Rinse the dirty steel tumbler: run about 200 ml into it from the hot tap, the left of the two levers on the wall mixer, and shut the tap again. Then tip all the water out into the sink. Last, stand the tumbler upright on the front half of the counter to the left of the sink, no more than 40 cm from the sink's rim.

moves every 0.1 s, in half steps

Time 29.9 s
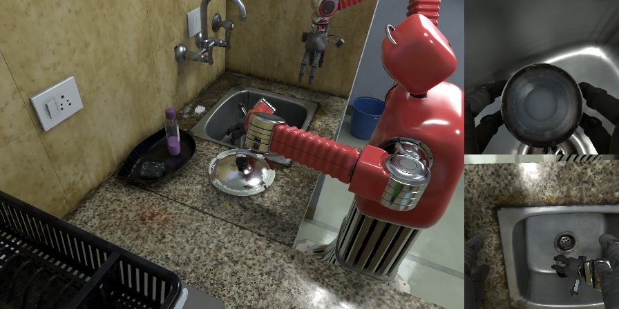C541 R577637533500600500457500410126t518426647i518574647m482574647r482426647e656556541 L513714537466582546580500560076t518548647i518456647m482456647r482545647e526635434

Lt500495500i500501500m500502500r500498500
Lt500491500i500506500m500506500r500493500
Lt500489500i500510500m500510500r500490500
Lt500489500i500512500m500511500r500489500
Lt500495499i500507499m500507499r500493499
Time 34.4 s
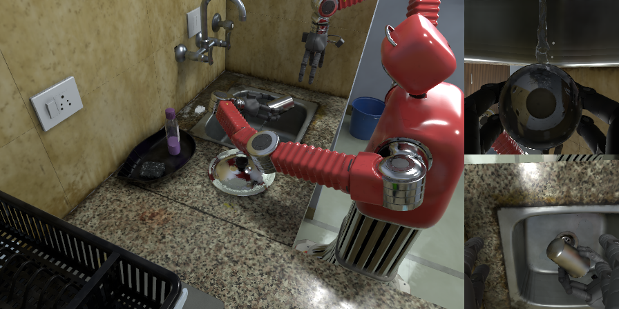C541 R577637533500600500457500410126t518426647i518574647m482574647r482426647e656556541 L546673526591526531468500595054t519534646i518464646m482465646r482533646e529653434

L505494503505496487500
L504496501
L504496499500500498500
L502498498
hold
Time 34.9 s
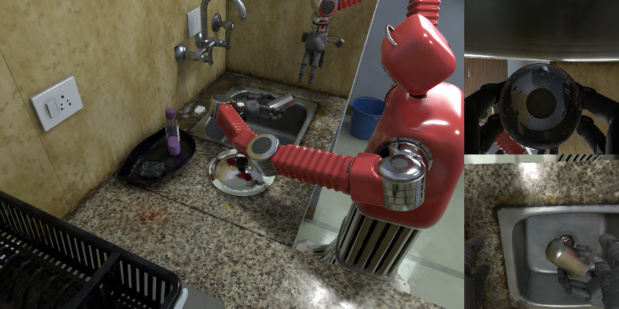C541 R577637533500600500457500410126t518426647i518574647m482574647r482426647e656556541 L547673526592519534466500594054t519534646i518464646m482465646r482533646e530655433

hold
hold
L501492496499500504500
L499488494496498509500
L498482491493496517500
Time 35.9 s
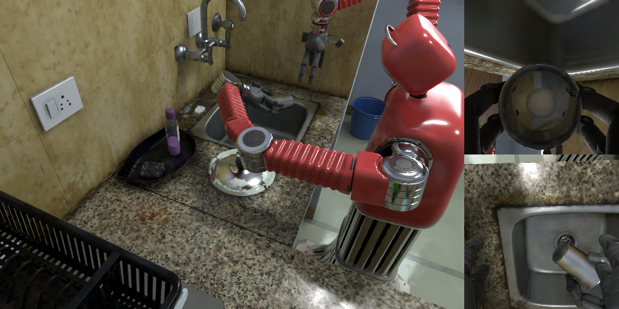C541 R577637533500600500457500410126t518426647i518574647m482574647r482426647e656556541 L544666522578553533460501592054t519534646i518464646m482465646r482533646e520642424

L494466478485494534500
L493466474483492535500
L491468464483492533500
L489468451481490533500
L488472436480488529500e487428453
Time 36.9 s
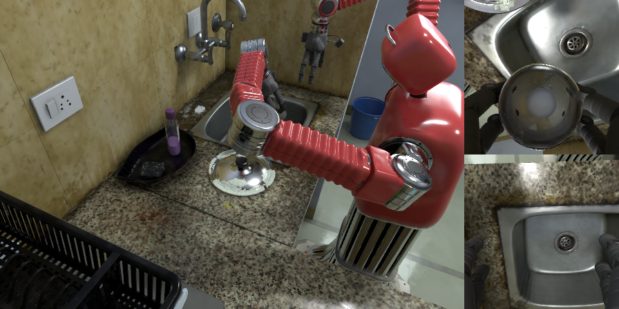C541 R577637533500600500457500410126t518426647i518574647m482574647r482426647e656556541 L536652490526595517440502580054t519534646i518464646m482465646r482533646e514607400

L488474420478486528500
L488476418478486526500
L491482414476486526500
L492486407474484525500
L493494401473484523500e516462452
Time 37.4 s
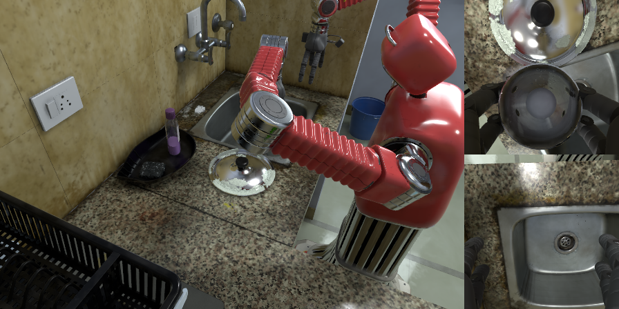C541 R577637533500600500457500410126t518426647i518574647m482574647r482426647e656556541 L531648465500600498428501570054t519534646i518464646m482465646r482533646e517594387

L494500397473484521500e516468452
L497504393474482519500e514476452
L497504393472482519500e511482453
L497506393472482519500e513484456
L495508391472482519500e522474453
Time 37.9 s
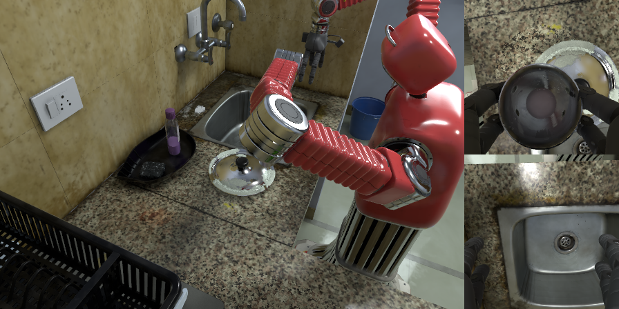C541 R577637533500600500457500410126t518426647i518574647m482574647r482426647e656556541 L529650436484595473417502556054t519534646i518464646m482465646r482533646e521588373

L495510395474484517500e528466455
L495516395474484515500e533464458
L491530404479488512500e521484457
L488542416486492507500e507512456
L487550434491496504500
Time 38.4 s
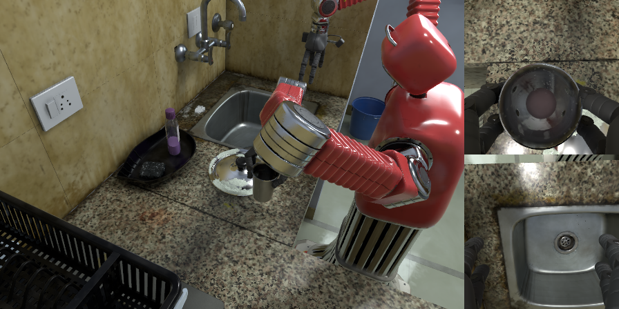C541 R577637533500600500457500410126t518426647i518574647m482574647r482426647e656556541 L525659410477586455411501546054t519534646i518464646m482465646r482533646e526583360

L489552451
L495542473
L499532485
L499520496
L500512500
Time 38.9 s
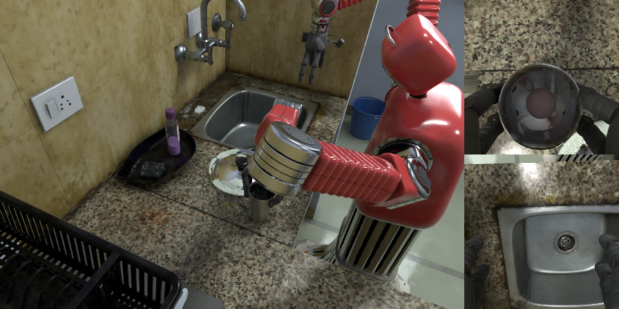C541 R577637533500600500457500410126t518426647i518574647m482574647r482426647e656556541 L524668404477586454411501546054t519534646i518464646m482465646r482533646e524590355

L502504500
hold
hold
hold
L500496500500498500500t500479495i500533491m500531491r500470491
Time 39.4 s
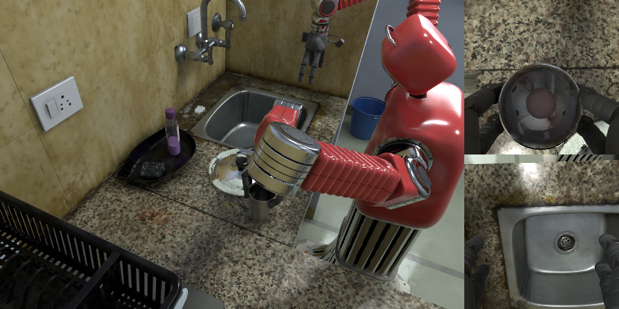C541 R577637533500600500457500410126t518426647i518574647m482574647r482426647e656556541 L524669404477586454411501546054t519534646i518464646m482465646r482533646e524590356

Lt500492499i500513498m500513498r500488498
Lt500501500i500500501m500500501r500500501
L502498498i500499500m500499500r500501500
hold
Lt500500499i500500499m500500499r500500499
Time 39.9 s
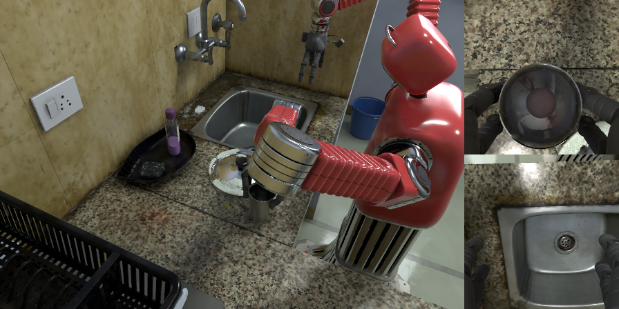C541 R577637533500600500457500410126t518426647i518574647m482574647r482426647e656556541 L524669404477586454411501546060t519536646i518461647m482463647r482536646e524590356

Lt500502500i500499500m500498500r500502500
Lt500506500i500495500m500494500r500507500
Lt499511501i500490500m500489500r500512500
Lt499512501i500489500m500489500r500513500
Lm500492500
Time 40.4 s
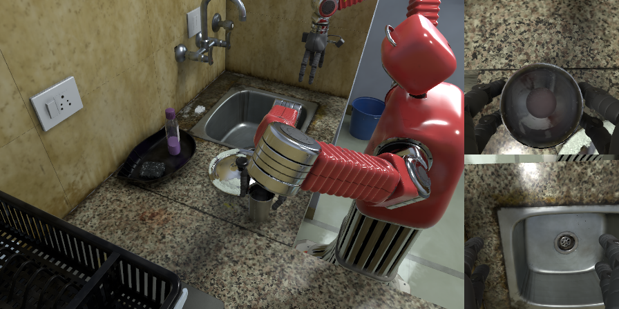C541 R577637533500600500457500410126t518426647i518574647m482574647r482426647e656556541 L524669404477586454411501546081t518548647i518451647m482452647r482548647e524590356

Li500497500
Li500499500
hold
L502496500
L505486505
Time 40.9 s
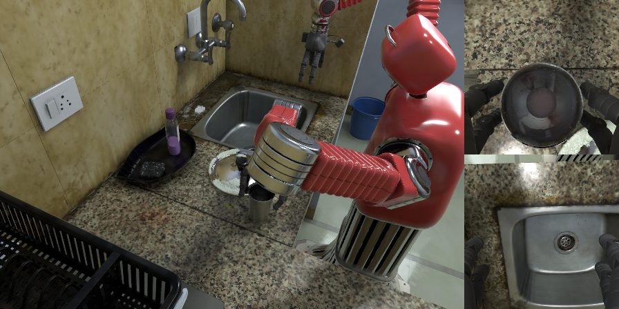C541 R577637533500600500457500410126t518426647i518574647m482574647r482426647e656556541 L524669404477586454411501546085t518550647i518450647m482450647r482550646e524590356

L508474512
L512454521
L514436529
L514424529e520456520
L515416527e525454517
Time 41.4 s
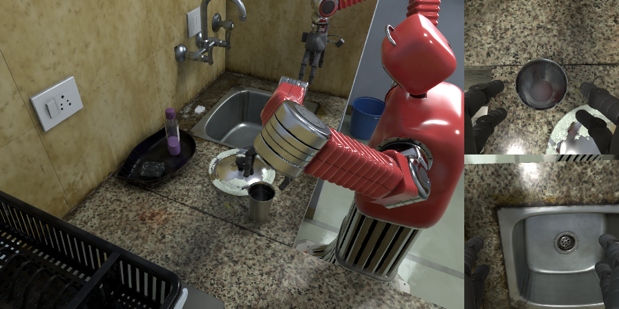C541 R577637533500600500457500410126t518426647i518574647m482574647r482426647e656556541 L527653411477586454411501546085t518550647i518450647m482450647r482550646e527583360

L514408523e529456510
L511410516500500500500
L506426511
L505452507
L502474502
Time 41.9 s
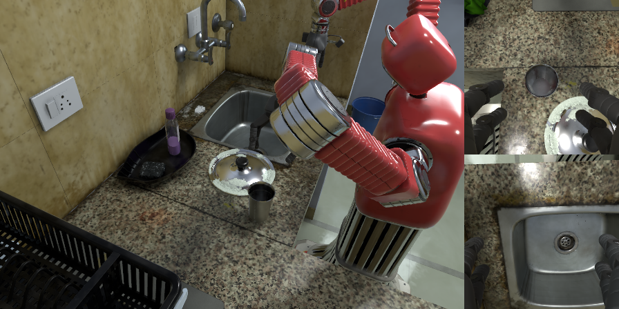C541 R577637533500600500457500410126t518426647i518574647m482574647r482426647e656556541 L529635415477586454411501546085t518550647i518450647m482450647r482550646e533574361

L502490500
hold
hold
hold
hold
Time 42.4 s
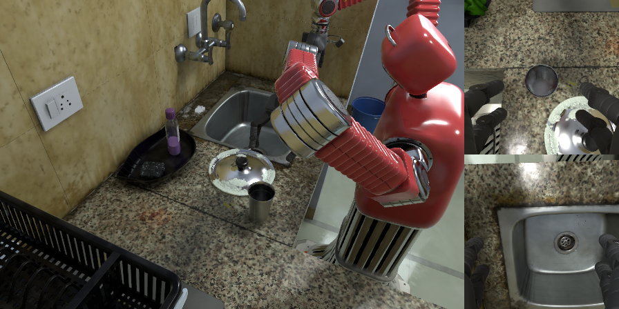C541 R577637533500600500457500410126t518426647i518574647m482574647r482426647e656556541 L529635415477586454411501546085t518550647i518450647m482450647r482550646e533574361

L500498498
hold
L500500500
hold
hold
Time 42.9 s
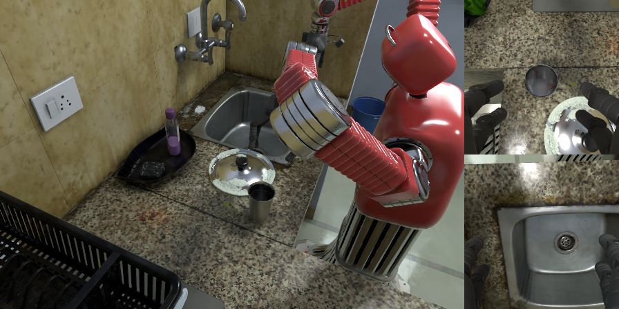C541 R577637533500600500457500410126t518426647i518574647m482574647r482426647e656556541 L529635415477586454411501546085t518550647i518450647m482450647r482550646e533574361

hold
L502496498
hold
hold
hold
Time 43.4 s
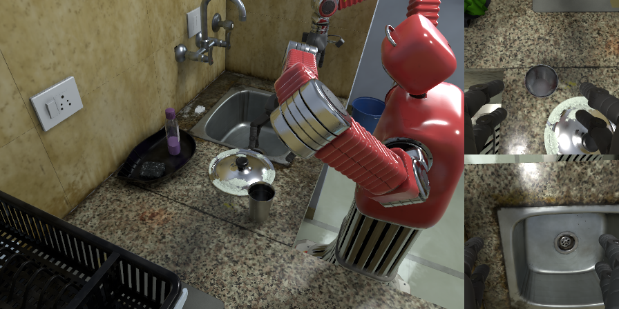C541 R577637533500600500457500410126t518426647i518574647m482574647r482426647e656556541 L529635415477586454411501546085t518550647i518450647m482450647r482550646e533574361

hold
hold
hold
hold
hold
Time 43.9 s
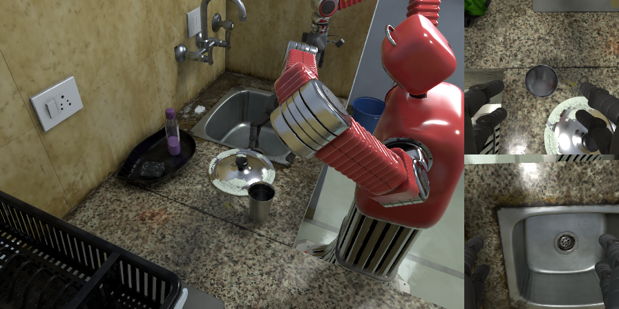C541 R577637533500600500457500410126t518426647i518574647m482574647r482426647e656556541 L529635415477586454411501546085t518550647i518450647m482450647r482550646e533574361

hold
hold
hold
hold
hold
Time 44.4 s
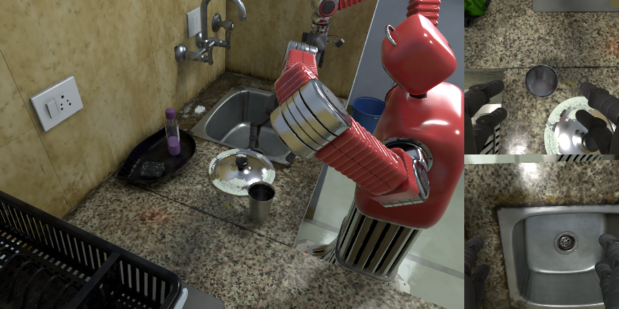C541 R577637533500600500457500410126t518426647i518574647m482574647r482426647e656556541 L529635415477586454411501546085t518550647i518450647m482450647r482550646e533574361

done
